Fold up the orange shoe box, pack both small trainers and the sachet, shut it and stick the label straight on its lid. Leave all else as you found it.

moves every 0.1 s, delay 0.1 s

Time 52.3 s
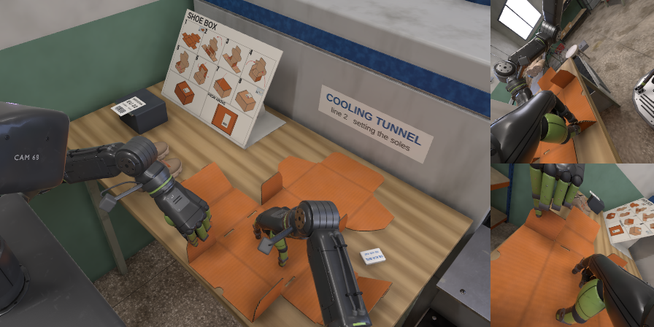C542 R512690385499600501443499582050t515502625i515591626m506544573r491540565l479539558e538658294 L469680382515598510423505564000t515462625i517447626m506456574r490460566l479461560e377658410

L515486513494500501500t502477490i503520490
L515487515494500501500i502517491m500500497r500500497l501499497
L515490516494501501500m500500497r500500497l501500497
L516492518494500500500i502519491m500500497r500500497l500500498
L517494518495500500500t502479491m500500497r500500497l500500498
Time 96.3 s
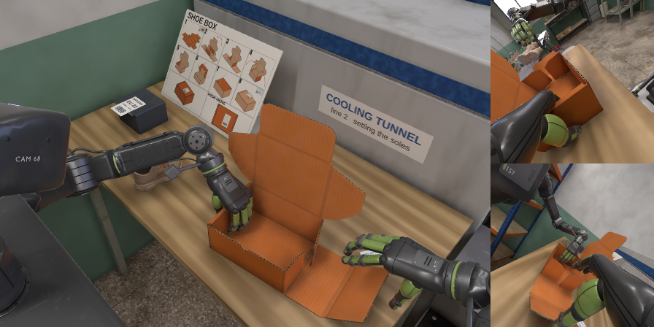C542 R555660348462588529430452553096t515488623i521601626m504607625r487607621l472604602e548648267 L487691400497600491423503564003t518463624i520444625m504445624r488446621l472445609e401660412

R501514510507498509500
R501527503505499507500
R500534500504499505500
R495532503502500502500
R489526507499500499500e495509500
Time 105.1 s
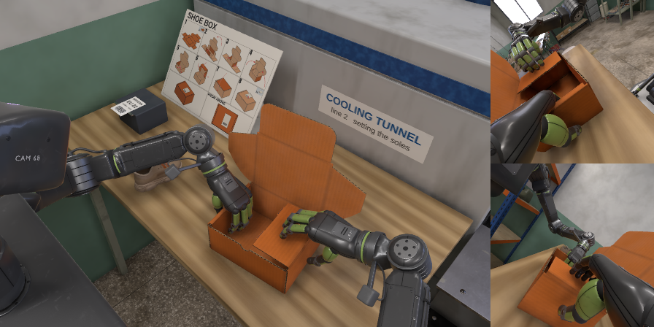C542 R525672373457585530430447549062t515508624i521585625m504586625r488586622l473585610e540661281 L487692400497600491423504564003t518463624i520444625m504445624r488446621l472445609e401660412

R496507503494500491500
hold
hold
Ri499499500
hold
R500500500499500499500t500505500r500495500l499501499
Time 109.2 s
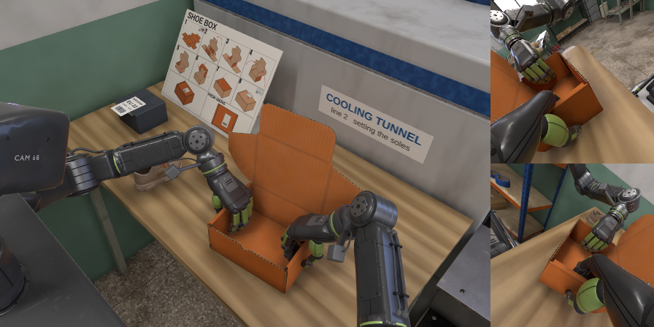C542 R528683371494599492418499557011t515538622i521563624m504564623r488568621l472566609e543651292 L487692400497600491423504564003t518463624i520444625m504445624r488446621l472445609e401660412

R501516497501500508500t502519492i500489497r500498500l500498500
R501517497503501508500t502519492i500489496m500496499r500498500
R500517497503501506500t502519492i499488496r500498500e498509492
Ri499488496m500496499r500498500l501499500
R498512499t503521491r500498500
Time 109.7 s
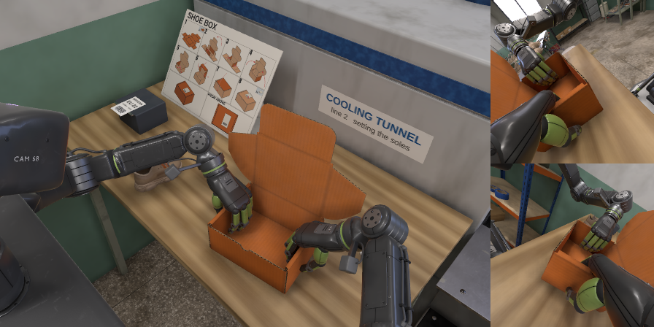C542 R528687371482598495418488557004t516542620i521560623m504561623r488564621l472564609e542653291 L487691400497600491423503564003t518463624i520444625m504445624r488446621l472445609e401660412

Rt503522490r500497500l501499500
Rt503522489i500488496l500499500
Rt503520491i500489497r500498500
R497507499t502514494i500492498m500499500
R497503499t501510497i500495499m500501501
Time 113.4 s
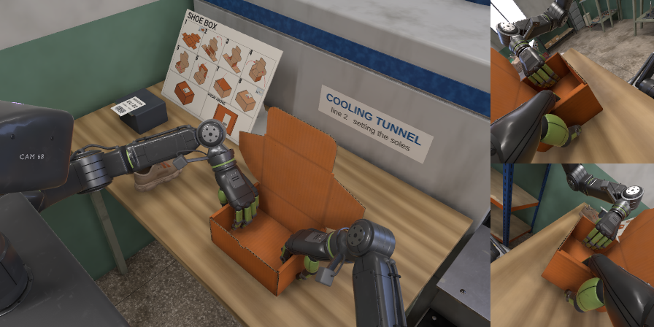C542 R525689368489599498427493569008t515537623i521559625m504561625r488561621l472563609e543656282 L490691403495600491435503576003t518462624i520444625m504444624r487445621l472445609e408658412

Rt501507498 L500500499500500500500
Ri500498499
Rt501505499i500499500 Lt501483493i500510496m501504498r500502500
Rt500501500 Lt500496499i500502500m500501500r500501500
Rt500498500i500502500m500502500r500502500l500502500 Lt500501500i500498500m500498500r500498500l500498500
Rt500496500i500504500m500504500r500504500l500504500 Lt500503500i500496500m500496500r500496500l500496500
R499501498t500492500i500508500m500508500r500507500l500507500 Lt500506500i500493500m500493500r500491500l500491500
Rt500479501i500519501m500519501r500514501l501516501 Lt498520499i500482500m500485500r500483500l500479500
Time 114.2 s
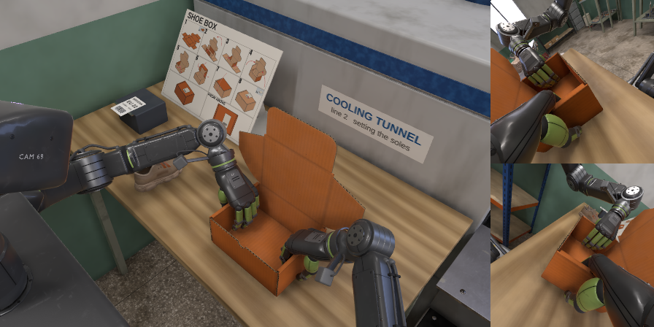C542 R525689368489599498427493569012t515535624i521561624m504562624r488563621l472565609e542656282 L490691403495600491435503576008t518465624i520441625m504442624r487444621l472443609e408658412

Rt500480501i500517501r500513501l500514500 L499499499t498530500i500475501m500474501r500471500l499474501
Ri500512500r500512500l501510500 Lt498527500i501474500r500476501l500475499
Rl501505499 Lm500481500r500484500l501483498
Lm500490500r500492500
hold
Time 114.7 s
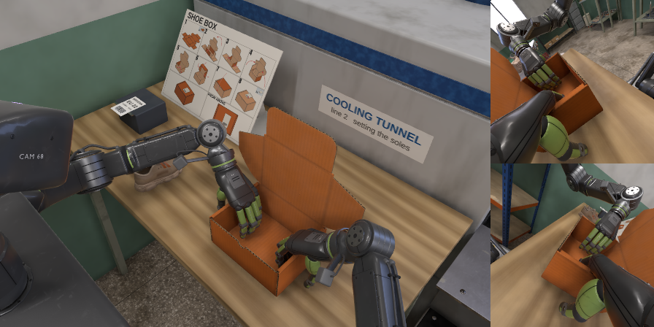C542 R525689368489599498428493569053t515513625i521581625m504581625r488580621l472582609e542656282 L490691403495600491435503576071t515497624i520410626m504413625r487412622l472409609e408658412

Rl500501500
R500499499500500500500 L499498499501499499500
R500494499503501498500 L498493499502496495500
R499486498505501496500 L498485500503494493500
R499476498 L498476500502495494500
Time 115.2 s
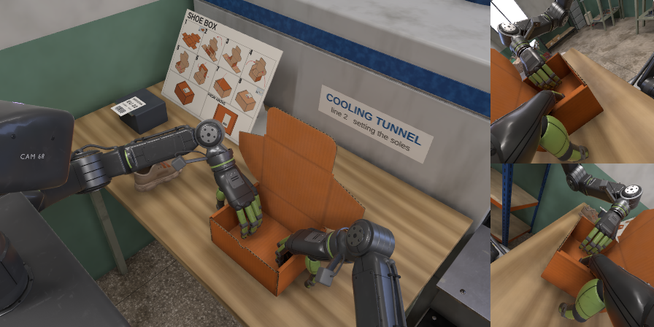C542 R525689368489599499427493569054t515512625i521581625m504581625r488581621l472584609e543656281 L490691403497600492434504575076t515499624i521408625m504408625r487408622l472406608e406659412

R500469500502500498500 L498470499501497496500
R501466500 L499467499
R500464500 L500465500
R500463500 L500463499
R504466495500502500500 L495464501
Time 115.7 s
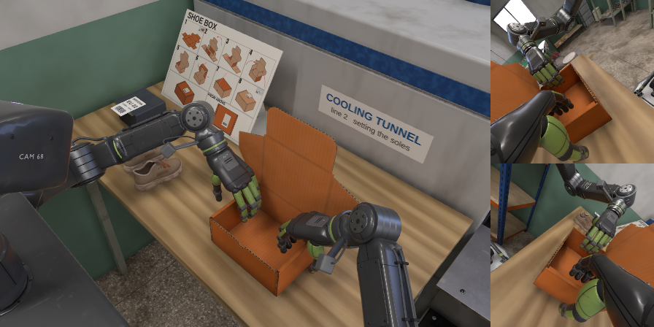C542 R525673368494600503428493569054t515512625i521581625m504581625r488581621l472584609e546651282 L489675403505600495429507570076t515499624i521408625m504408625r487408622l472406608e404654415

R518475480501506499500e509486480 L482470510499499500500
R531483467502509498500 L469478519499499499500
R537486461502510498500 L461490525498500498500
R538488464502511498500 L457500529498501498500
R539495475502511498500 L456505532498502498500
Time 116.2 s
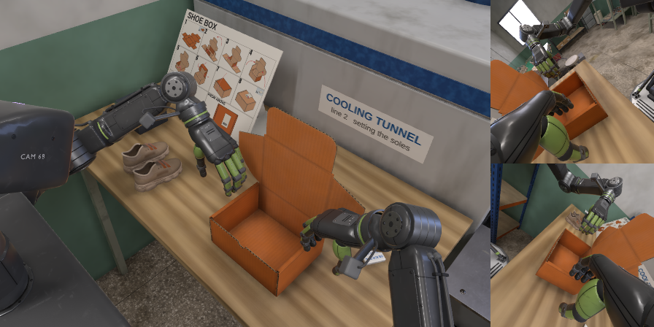C542 R537660357496600507436493576054t515512625i521581625m504581625r488581621l472584609e549644269 L478662411507600493429509570076t515499624i521408625m504408625r487408622l472406608e396649418

R540504489501510497500 L457506533498502498500
R542514504500510497500 L458506533498502499500
R542521516501510498500 L457505533498502499500e471491497
R539524523502510497500 L457505532498502499500
R532525528502510496500 L458507532498501499500
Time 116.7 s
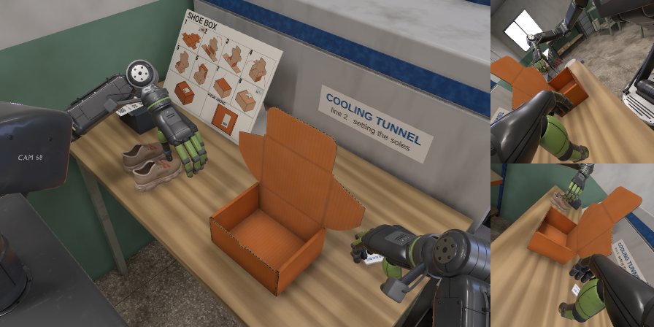C542 R560664354502600510452492587054t515512625i521581625m504581625r488581621l472584609e550643263 L455665428510599489432515572076t515499624i521408625m504408625r487408622l472406608e378646417

R519526536502510494500 L462514532499501499500
R508527544502510493500 L470518528
R503528547502511493500 L483512515
R502524542502510494500
R500513524
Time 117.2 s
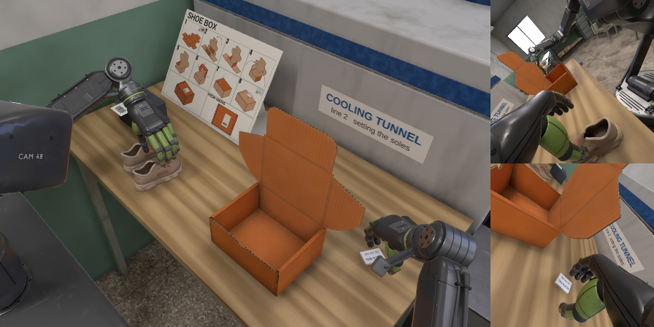C542 R570679374512599511469493595054t515512625i521581625m504581625r488581621l472584609e547648279 L438672443512598487433518572076t515499624i521408625m504408625r487408622l472406608e371644415

hold
hold
R499499499501500499500
hold
hold
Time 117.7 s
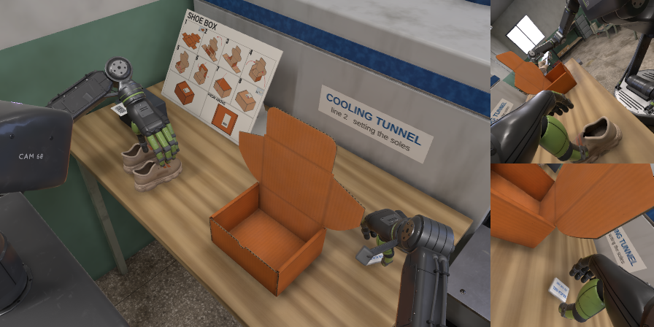C542 R571682380516598512473493596054t515512625i521581625m504581625r488581621l472584609e546650283 L438671442511599487433517573076t515499624i521408625m504408625r487408622l472406608e371644415

hold
hold
R500498498 L500498498
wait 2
L500498499
hold
Lt500497500i500502500m500502500r500501500l500503501
L498506500t500487500i500512500m500512500r500511500l500516502
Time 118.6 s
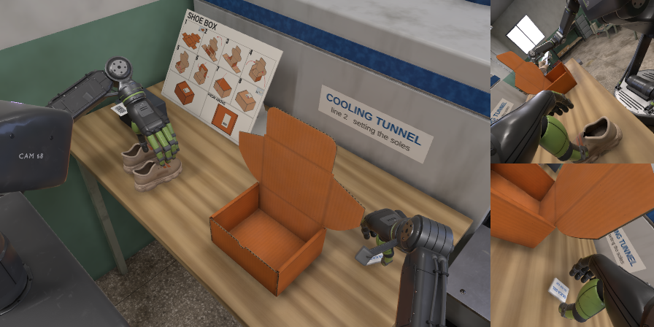C542 R570682380516598512473493596054t515512625i521581625m504581625r488581621l472584609e546650283 L438671443511599487433517573076t515499624i521408625m504408625r487408622l472406608e371644416

L496515503
L496521504t500488500i500511500m500512500r500511499l500512500
L497523502t500490500i500512500m500512500r500512500l500510500
L498524500t500490500i500512500m500512500r500512500l500504500
L499523499t500491500i500506500m500506500r500510500l500504500
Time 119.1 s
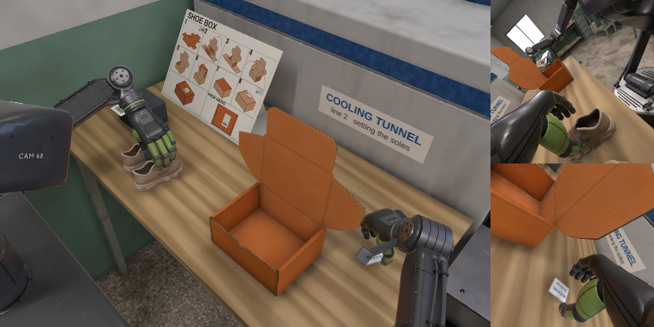C542 R571682380516598512473493596054t515512625i521581625m504581625r488581621l472584609e546650283 L436680444511599487433517573044t515483624i521424626m504424626r487423622l472426609e371647415

L500516499t500502500i500503500m500502500r500507500l500504500
Lt500495499i500504499m500502499l500505500
Lt500491498i500506498m500504498r500501500
Lt500487498i500506499m500505499
L499505499t500486498i500507499
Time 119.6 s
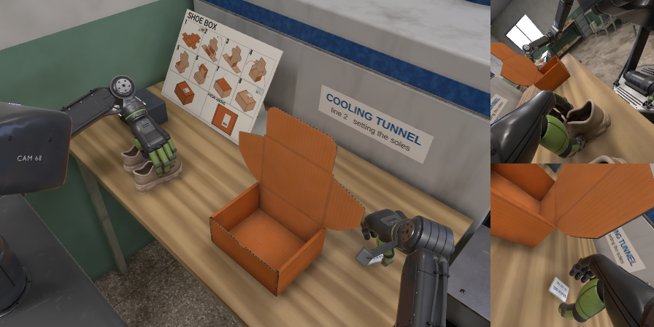C542 R571682380516598512473492596054t515512625i521581625m504581625r488581621l472584609e546650283 L436685444512598487434517573038t515482624i521429625m504428625r487432622l472433610e372649414

Lt500486498
Lt500485497i500508498m501506498
hold
Lt500483497i500510498r501502500
Lt500482496
L499498499t500481496i500511498m500507499
L499489498t501480496r500503499
L501472497
L504455494e499484506
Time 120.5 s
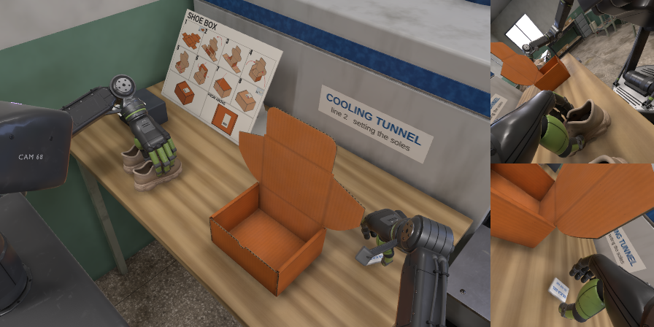C542 R571682380516598512473493596054t515512625i521581625m504581625r488581621l472584609e546650283 L436684444511599487433517573037t516481624i521429625m504428626r488431622l472433610e371648414

L510453487t500479496m500507498
L516459479
L523468472
L528475468500498500500
L530484467499493500500
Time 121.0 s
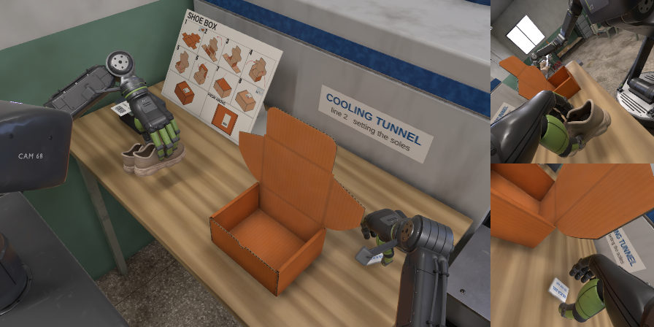C542 R571682380516598512473493596054t515512625i521581625m504581625r488581621l472584609e546650283 L442665438511599488433517573037t516481625i521429626m504429626r487432621l472433610e372643416

L529492468499486500500
L529498469500483500500
L529499470500482499500
L529499471499482499500
L529499470499481500500
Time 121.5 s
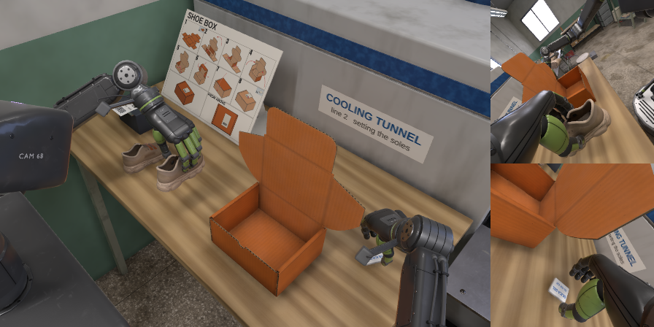C542 R570682380516598512473493596054t515512625i521581625m504581625r488581621l472584609e546650283 L460660420513599491418516555037t516481625i521429626m504429626r487432621l472433610e372645415

L532500469500486500500
L536500468500493499500
L539500468
L540500468
L539501467
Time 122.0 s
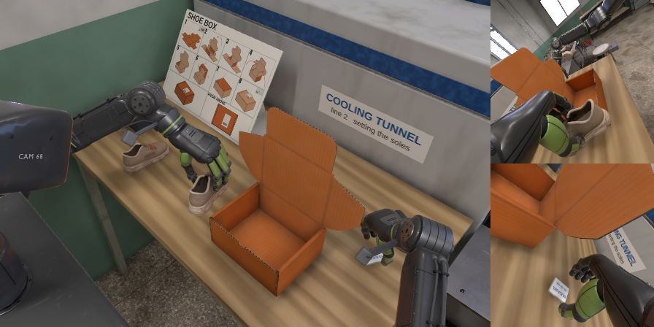C542 R571682380516598512473493596054t515512625i521581625m504581625r488581621l472584609e546650283 L478660405515599493409517537037t516481625i521429626m504429626r487432621l472433610e383650416

L539501467
L539500467
L539500467
L539501467
L539501468
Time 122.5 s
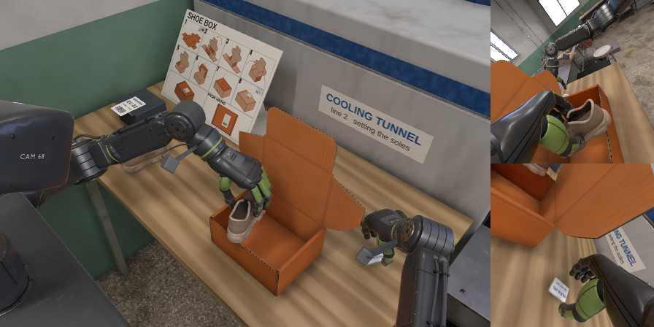C542 R571682380516598512473493596054t515512625i521581625m504581625r488581621l472584609e546650283 L500661387515599493409517537037t516481625i521429626m504429626r487432621l472433610e407654415

L527500477
L510499490
hold
L497498501
hold
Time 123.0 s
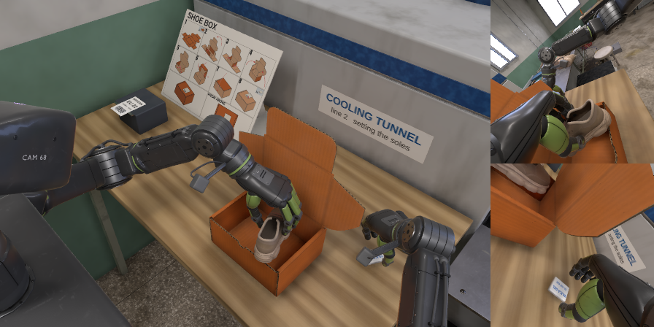C542 R571682380516598512473492596054t515512625i521581625m504581625r488581621l472584609e546650283 L512662378515599493409517537037t516481625i521429626m504429626r487432621l472433610e420654411

hold
Lt500479495i499511497m500508497r501501500
L498499501
hold
hold
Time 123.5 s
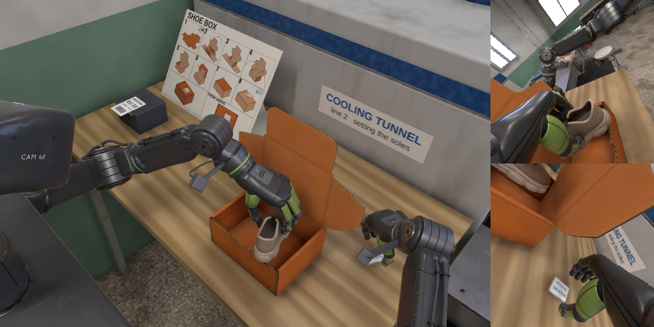C542 R571682380516598512473492596054t515512625i521581625m504581625r488581621l472584609e546650283 L512662378516598493409517537037t516481625i521429625m504429625r488432621l472433610e420654411

L499499499501500500500
hold
L500501501
L504509506
L507517508
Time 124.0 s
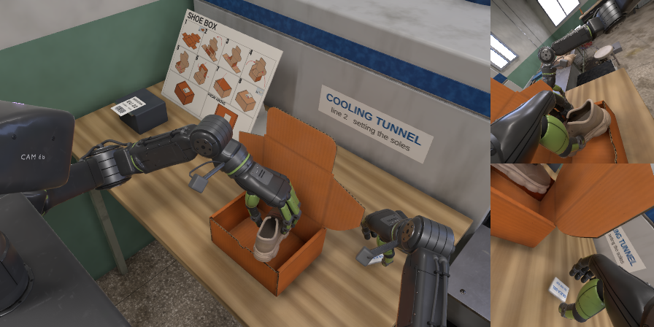C542 R571682380516598512473492596054t515512625i521581625m504581625r488581621l472584609e546650283 L512662378516599494409517537037t516481625i521429625m504429625r488432621l472433610e420654411

L507522507
L504524505500499500500r500502500
L501525503
L500524501
L500523501
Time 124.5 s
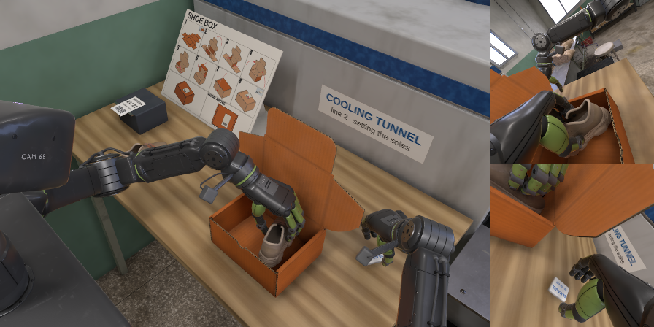C542 R571682380516598512473492596054t515512625i521581625m504581625r488581621l472584609e546650283 L515674382515599493409517537037t516481624i521429625m504429625r488433622l472433610e418659409

L501522501t500479495r500502499
L500517500
L499511499
L499506500
Lt499479495m501506499r500500501
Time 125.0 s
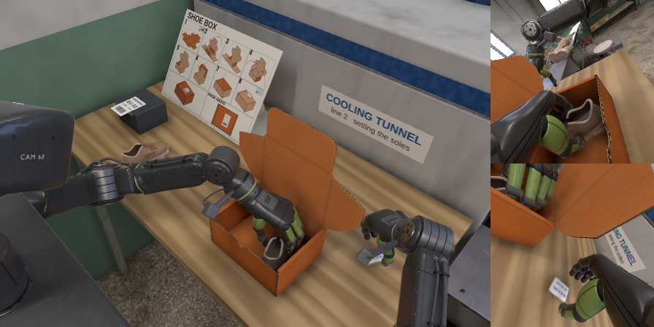C542 R571682380516598512473492596054t515512625i521581625m504581625r488581621l472584609e546650283 L515684382516598493409517537037t516481624i521429625m504429625r488433621l472433610e416663407

hold
hold
Lt499486498i500507499m500504499r500501500
L499503501t500497500i500502500m500501500r500501500
L499502501t500502500i500499500m500499500r500498500l500498500
Lt500503500i500496500m500496500r500496500l500496500
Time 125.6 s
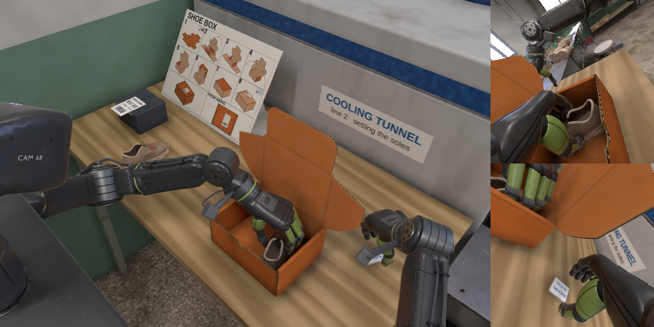C542 R571682380516598512473492596054t515512625i521581625m504581625r488581621l472584609e546650283 L515684382517598494409518537038t516482625i521429626m504429625r488433621l472433610e416663407

L498500501t499505500i500493500m500493500r500490500l500491500
L498497500t499518499i500481500m500481500r500480501l500479499
L496487499t499515500i500483500m500483500r500482501l500480499
L493477499t499509500r500485500l501487498
L490463497
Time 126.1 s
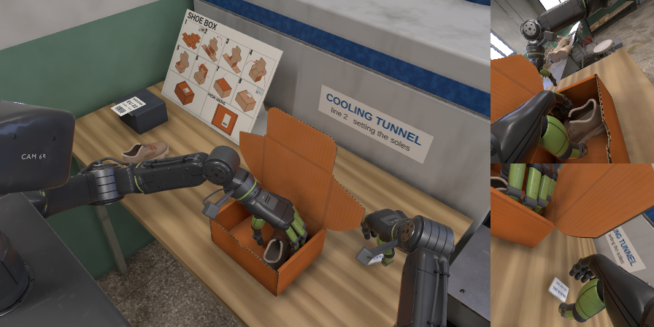C542 R571682380516598512473492596054t515512625i521581625m504581625r488581621l472584609e546650283 L515683382515599494409517537072t515498624i521411626m504411625r488414622l472412609e416663407

L485454495t500499500l500497499
L474459499
L465470507500501500500
L461484519500503501500
L462495530501506502500
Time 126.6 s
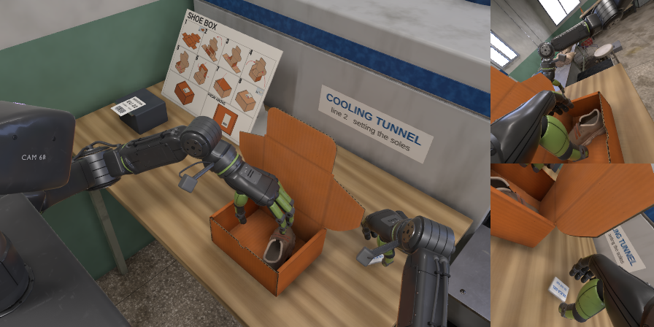C542 R571682380516598512473492596054t515512625i521581625m504581625r488581621l472584609e546650283 L505664382516599494409517537076t515499625i521408626m504408625r488407622l472405607e411655413

L463501536501507502500
L464502538501507502500
L464502537501507503500
L464501536502507503500
L464501536502507502500
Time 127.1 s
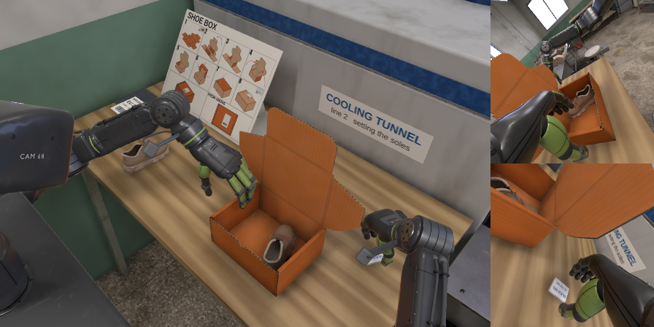C542 R571682380516598512473493596054t515512625i521581625m504581625r488581621l472584609e546650283 L486663399513599494413514547076t515499625i521408626m504408625r488407622l472405607e392651417

L464501536501506502500
L464501536501506503500
L464502535502507503500
L464501535502507502500
L465501535502507502500
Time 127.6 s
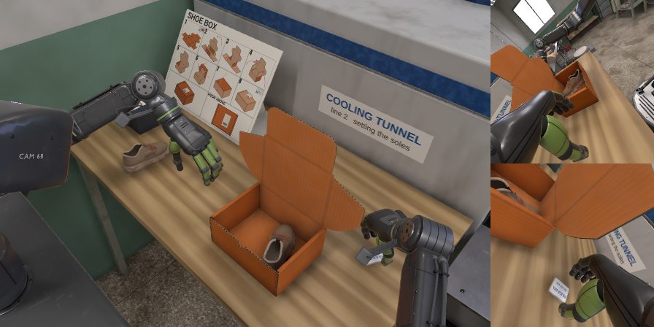C542 R571682380516598512473493596054t515512625i521581625m504581625r488581621l472584609e546650283 L465664420507600496419508559076t515499625i521408626m504408625r488407622l472405607e379646417

L465501536502507503500
L465501536502506503500e493488502
L464500536502506502500e495488503
L464501535502507502500e499490503
L465501535502507503500
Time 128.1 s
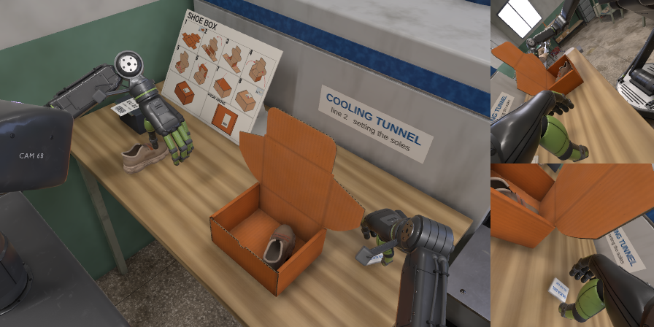C542 R571682380516598512473493596054t515512625i521581625m504581625r488581621l472584609e546650283 L447665438503600497426504567076t515499625i521408626m504408625r488407622l472405607e373640417

L465502535502506503500
L467510534502504502500e504488505
L472517530502502501500e504491504
L483512518501501501500e505494503
L495504505e505498502
